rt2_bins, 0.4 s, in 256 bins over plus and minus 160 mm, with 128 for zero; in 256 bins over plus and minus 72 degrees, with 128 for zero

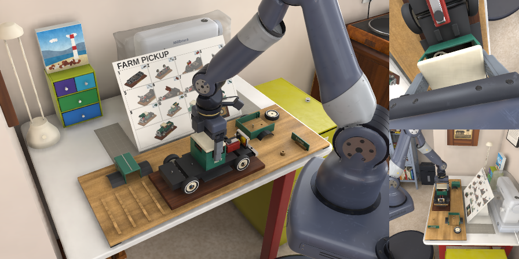R 439 -42 120, 0 -1 -100, -81 58 0, 88. Camera 149 732 822, 31 -73 -61, -92 -39 0

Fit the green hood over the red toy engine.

0 128 128 130 128 128 128 17
